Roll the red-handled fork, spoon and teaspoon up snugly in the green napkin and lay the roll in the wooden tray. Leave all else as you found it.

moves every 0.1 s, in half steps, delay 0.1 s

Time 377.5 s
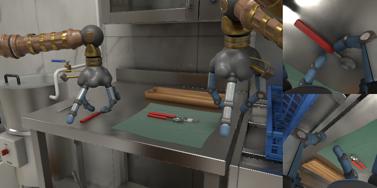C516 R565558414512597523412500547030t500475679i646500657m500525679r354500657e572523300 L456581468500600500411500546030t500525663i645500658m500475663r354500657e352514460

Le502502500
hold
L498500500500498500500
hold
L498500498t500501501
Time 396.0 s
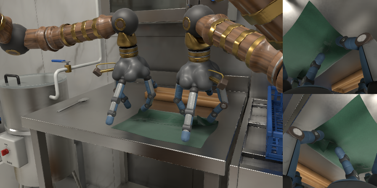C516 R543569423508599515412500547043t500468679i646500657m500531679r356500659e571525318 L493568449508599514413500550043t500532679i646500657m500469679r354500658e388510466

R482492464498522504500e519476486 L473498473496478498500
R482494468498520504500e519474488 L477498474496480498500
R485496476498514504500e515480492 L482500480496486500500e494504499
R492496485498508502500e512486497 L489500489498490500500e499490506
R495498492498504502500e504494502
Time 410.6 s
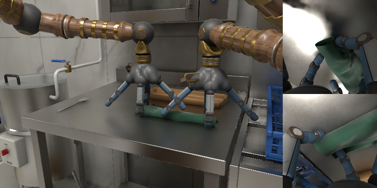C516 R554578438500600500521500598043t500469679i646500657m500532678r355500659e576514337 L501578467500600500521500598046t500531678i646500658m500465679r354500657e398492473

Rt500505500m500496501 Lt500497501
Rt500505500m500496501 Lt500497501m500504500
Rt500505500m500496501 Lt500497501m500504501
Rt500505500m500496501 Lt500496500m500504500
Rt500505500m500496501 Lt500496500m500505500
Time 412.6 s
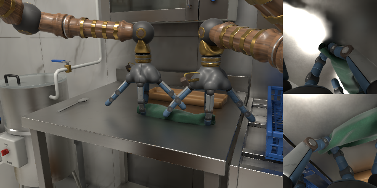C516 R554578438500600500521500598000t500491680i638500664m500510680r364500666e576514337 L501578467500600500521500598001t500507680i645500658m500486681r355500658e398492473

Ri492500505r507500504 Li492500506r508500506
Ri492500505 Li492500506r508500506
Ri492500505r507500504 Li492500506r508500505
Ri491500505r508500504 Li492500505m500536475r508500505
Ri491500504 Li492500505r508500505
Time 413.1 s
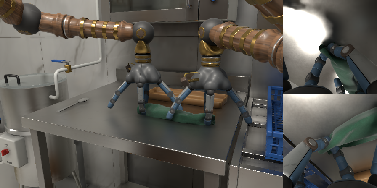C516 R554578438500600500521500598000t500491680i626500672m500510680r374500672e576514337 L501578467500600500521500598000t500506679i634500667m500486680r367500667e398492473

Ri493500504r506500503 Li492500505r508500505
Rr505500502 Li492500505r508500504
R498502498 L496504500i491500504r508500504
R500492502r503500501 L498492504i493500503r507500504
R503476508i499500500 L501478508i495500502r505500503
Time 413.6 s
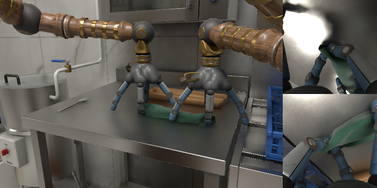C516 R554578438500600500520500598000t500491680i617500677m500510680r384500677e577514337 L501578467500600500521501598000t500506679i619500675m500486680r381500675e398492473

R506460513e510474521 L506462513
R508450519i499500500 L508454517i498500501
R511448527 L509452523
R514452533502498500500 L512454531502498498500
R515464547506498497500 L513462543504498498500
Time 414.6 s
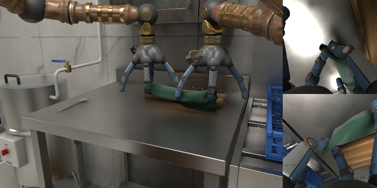C516 R562562462503600507517492598000t500491680i615500677m500510680r385500677e577502356 L508562490504600507517492598000t500506680i616500677m500487680r384500677e401481476

R516498575513496492500e485480550 L510498571513498494500
R518498572513498492500e483484548 L512498569513498494500
R517500564513498492500e484490540 L515502561513498492500
R518502556513498494500 L516504555511498493500
R519504546511500495500 L515504545511498495500
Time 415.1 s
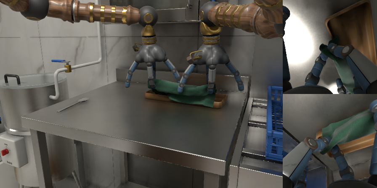C516 R567562481508598517514482597000t500491680i615500677m500510680r385500677e575497366 L512562508508598517515482597000t500506680i616500677m500487680r384500677e404480476

R516504534509500495500 L514504533509500495500
R510502517 L508504517506500497500
R502500504504500498500
hold
hold
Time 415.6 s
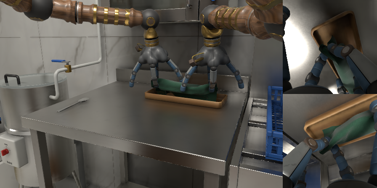C516 R570563490511597523513476596000t500491680i615500677m500510680r385500677e573498369 L515563516511597523513476596000t500506680i616500677m500487680r384500677e407480475

hold
hold
hold
hold
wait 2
R493496495500506500500 L499496506502506500500
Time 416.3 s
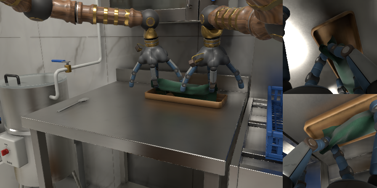C516 R570563490511597523513475596000t500491680i615500677m500510680r385500677e573498369 L515563516511597523513476596000t500506680i616500677m500487680r384500677e407480475

R489496493500512500500 L502496516502512500500
R492508497502514498500 L504508522500512498500
R496522504502510498500 L505522524502510498500
R503532510502506500500 L506530519
R508530513504502498500e488504515 L508530517504502498500
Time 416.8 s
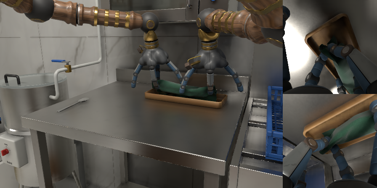C516 R569567490513596523522475594000t500491680i615500677m500510680r385500677e571500369 L517567521513596523522475594000t500506680i616500677m500487680r384500677e408481474

R510526513 L508526515
R508520513504500498500 L506522513504500498500
R506518513506500497500 L506520513506500497500
R505516509 L503516510506500497500
R503508506 L503508506
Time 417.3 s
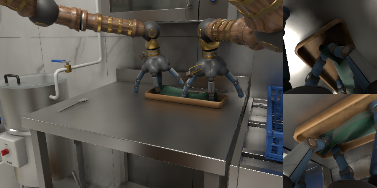C516 R572574495515595526522471593000t500491680i615500677m500510680r385500677e568502371 L520575526515595526522471593000t500506680i616500677m500487680r384500677e412486472

hold
hold
hold
hold
Rt500521485i503500499m500469478r497500499 Lt500479486i503500499m500531478r497500499
Rt500505493i515500492m500488489r486500493 Lt500497495i514500493m500514489r486500492
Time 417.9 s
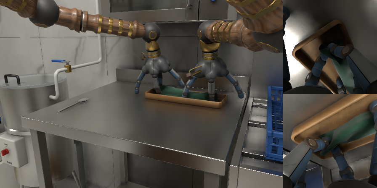C516 R573575495515595526522471593000t500491680i616500677m500510680r384500677e568502372 L520575526516595527522470593000t500506680i616500677m500487680r383500677e413486472

Rt500486500i521500488m500509497r481500489 Lt500508496i522500487m500493497r483500490
Rt500483500i520500487m500518500r479500487 Lt500519501i521500487m501485500r480500487
Rt500481501i516500488m500522503r482500487 Lt500521501i516500489m501482502r481500486
Rt500491500i511500491m500513503r488500491 Lt500514501i510500492m500488502
Rt500498500 Lt500504500m500496501
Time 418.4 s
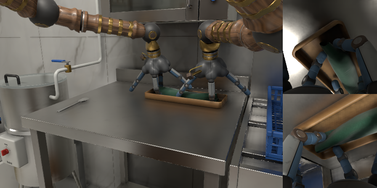C516 R573575495515595526522471593037t500471679i643500660m500528679r357500660e568502372 L520575526516595527522470593036t500528679i643500660m500473679r357500659e413486472

Rm499500500
R496490496502500498500m500499500 L496488496e504492500
R495472494504500498500 L495472494502500498500e497484506
R495458492504500498500 L495458492504500498500
R491452491504500498500 L493452489506500497500
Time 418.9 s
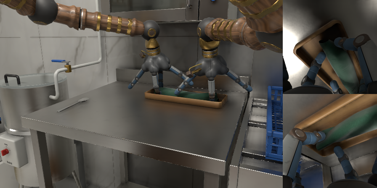C516 R573571494517595528521469593036t500472679i645500658m500528679r354500658e569502370 L520571526517595528521469593037t500528679i646500658m500472679r354500657e411484473

R483452478 L483452478
R473456455e519494474 L471458457498500500500
R461466436496500502500e520500466 L459466438494500503500
R453474425492500505500e516506464 L453474423492500503500
R449482421492500505500e510512465 L451482419492500505500
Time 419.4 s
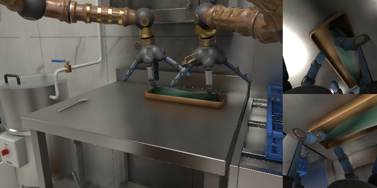C516 R566560483517595528522469592036t500472679i646500658m500528679r354500658e575501362 L513560515517595528521469593036t500528679i646500658m500472679r354500657e400479477

R451484425492500505500e508512467 L453484425492500505500
R461488436492500505500 L461486438492500505500
R471492453492500503500 L471490453492500505500
R481496472494500503500 L483496472
R491498489 L492498487
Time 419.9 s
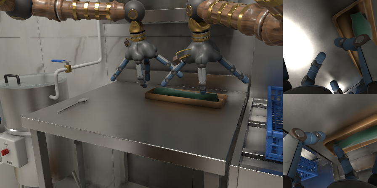C516 R555556466514596523522474594036t500472679i646500658m500528679r354500658e578504352 L503556498514596523522474594036t500528679i646500658m500472679r354500657e390479478

hold
hold
hold
hold
hold
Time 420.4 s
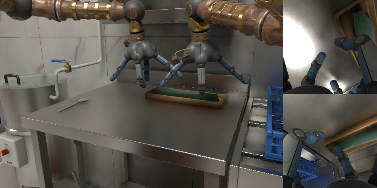C516 R555557466513597522523475594036t500472679i646500658m500528679r354500658e578504352 L503557497513597522522475594036t500528679i646500658m500472679r354500657e389479478

hold
hold
hold
hold
hold
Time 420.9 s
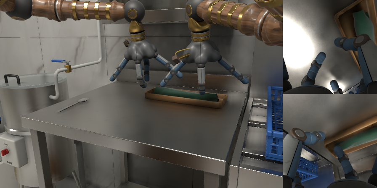C516 R555557466513597522523475594036t500472679i646500658m500528679r354500658e578504352 L503557497513597522522475594036t500528679i646500658m500472679r354500657e389479478

done
